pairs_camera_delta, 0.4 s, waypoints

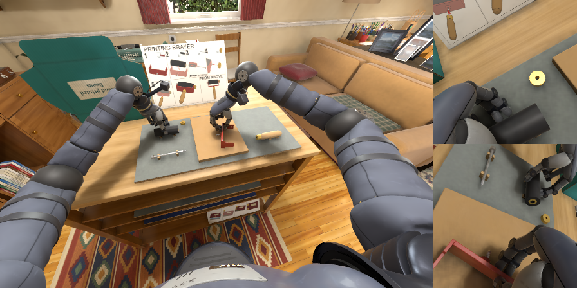R 27 -70 603, 18 67 72, -98 7 18, 5, tips 16 39 122, 23 59 124, 6 59 124, -10 40 64, -21 39 59. L -222 -64 634, 29 82 49, 22 44 -87, 46, tips 15 -16 124, 24 -77 125, 6 -77 125, -10 -40 66, -21 -39 59. Head -8 49. Camera 468, 0 -67 -75

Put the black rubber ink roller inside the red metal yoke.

R: position x=+0 y=+0 z=+0 rotation rx=+0.4 ry=-0.1 rz=+0.7 grip=+5 thumb thumb_x=+0 thumb_y=-3 thumb_z=+2 index index_x=+0 index_y=+0 index_z=+1 middle middle_x=+0 middle_y=-1 middle_z=+1 ring ring_x=+0 ring_y=+0 ring_z=+2 little little_x=+0 little_y=+0 little_z=+0 | L: position x=+0 y=+1 z=+1 rotation rx=-0.2 ry=+0.0 rz=-0.1 grip=-9 thumb thumb_x=+0 thumb_y=-7 thumb_z=+0 index index_x=+0 index_y=+7 index_z=+0 middle middle_x=+1 middle_y=+7 middle_z=+0 ring ring_x=+0 ring_y=+0 ring_z=+0 little little_x=+1 little_y=+0 little_z=+0
